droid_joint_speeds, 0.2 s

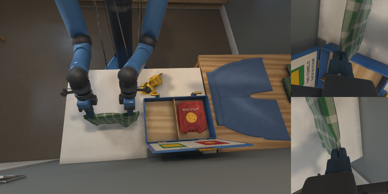R joints -10 15 109 -4 -96 -82, 593 -141 220, 47 1 -88, 88 0 47, 2. L joints -22 19 103 -11 -96 -71, 593 51 221, 46 1 -89, -89 -1 -46, 2. Torso joints 727. Base. Camera 751 64 947, -31 9 -95, 6 100 7

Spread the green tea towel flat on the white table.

[-0.03, -0.10, 0.05, -0.01, 0.05, 0.02, 1.00, -0.02, -0.10, 0.05, -0.01, 0.05, 0.03, 1.00, 0.000, 0.000, 0.000, 0.00]
